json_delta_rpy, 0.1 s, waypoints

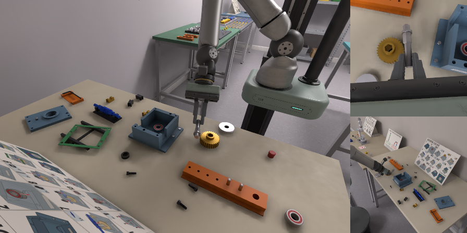R 446 -189 55, 62 20 -75, 31 -95 0, 13. Base. Camera 918 -42 421, -73 -36 -59, -47 88 4

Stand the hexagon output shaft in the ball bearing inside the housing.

{"arm": {"position": {"x": 14.3, "y": -21.5, "z": 66.7}, "rotation": {"roll": -8.4, "pitch": 16.2, "yaw": 0.3}, "grip": 0.00}, "base": {"forward": 0.0, "left": -0.4, "turn_left": 0.0}}
